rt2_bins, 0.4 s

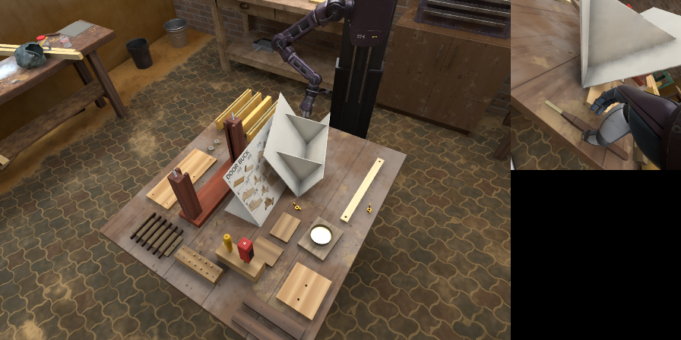R 273 -238 39, -3 1 -100, 95 -30 -3, 36, tips 12 15 105, 20 64 105, 5 63 105, -8 34 55, -18 33 50. Base. Camera 1635 -96 1232, -60 -22 -77, -24 97 -8

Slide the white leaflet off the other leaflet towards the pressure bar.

0 124 122 187 137 176 150 140 128 128 128 128 128 128 128 128 128 128 128 128 128 128 128 128 128 128
